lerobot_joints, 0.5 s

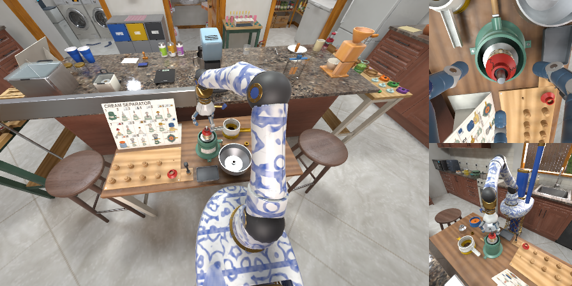R joints 9 37 34 86 -22 64 -114, 556 124 233, -1 0 -100, -80 60 0, 91, tips 0 -54 146, 46 27 146, -46 27 147. Torso joints 576. Base. Head -6 54. Camera 13 143 800, 58 -7 -81, -11 -99 0
{"j1.pos": 8.9, "j2.pos": 36.8, "j3.pos": 34.1, "j4.pos": 86.2, "j5.pos": -22.0, "j6.pos": 64.4, "j7.pos": -113.7, "grip.pos": 64, "thumb_x.pos": 0.0, "thumb_y.pos": -53.5, "thumb_z.pos": 146.3, "index_x.pos": 46.1, "index_y.pos": 26.9, "index_z.pos": 146.4, "middle_x.pos": -46.2, "middle_y.pos": 26.6, "middle_z.pos": 146.8, "t1.pos": 575.7, "forward.pos": 0.0, "left.pos": 0.0, "turn_left.pos": 0.0, "pan.pos": -6.5, "tilt.pos": 54.0}

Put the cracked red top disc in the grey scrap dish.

{"j1.pos": 8.6, "j2.pos": 37.9, "j3.pos": 33.7, "j4.pos": 87.6, "j5.pos": -22.5, "j6.pos": 62.0, "j7.pos": -113.0, "grip.pos": 64, "thumb_x.pos": 0.0, "thumb_y.pos": -54.0, "thumb_z.pos": 146.3, "index_x.pos": 46.3, "index_y.pos": 27.1, "index_z.pos": 146.4, "middle_x.pos": -47.2, "middle_y.pos": 27.3, "middle_z.pos": 146.7, "t1.pos": 575.7, "forward.pos": 0.1, "left.pos": 0.0, "turn_left.pos": 0.0, "pan.pos": -6.5, "tilt.pos": 54.0}
